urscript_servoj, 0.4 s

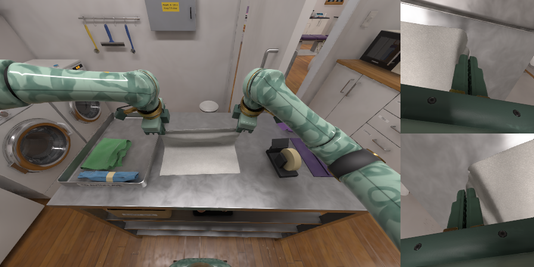R joints 70 28 -50 106 109 -143 -144, 536 -149 129, 31 1 -95, -93 24 -29, 2. L joints 115 35 -109 108 108 -86 9, 526 144 127, 29 0 -96, 96 0 29, 2. Torso joints 298. Base. Head 0 45. Camera 164 0 476, 71 0 -71, 0 -100 0
servoj([1.2165, 0.4868, -0.8690, 1.8550, 1.8977, -2.4896, -2.5113]) # right
rq_move(251) # right
servoj([2.0067, 0.6121, -1.8942, 1.8791, 1.8919, -1.4924, 0.1501]) # left
rq_move(251) # left
set_torso([0.298])
set_base([0.000, 0.000, 0.0000])
set_head([-0.0001, 0.7857])

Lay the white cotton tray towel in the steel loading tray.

servoj([1.1434, 0.5705, -0.9216, 2.0930, 1.8317, -2.4652, -2.3855]) # right
rq_move(254) # right
servoj([2.0154, 0.6609, -1.9446, 2.1184, 1.7154, -1.4872, 0.3844]) # left
rq_move(255) # left
set_head([-0.0013, 0.7860])
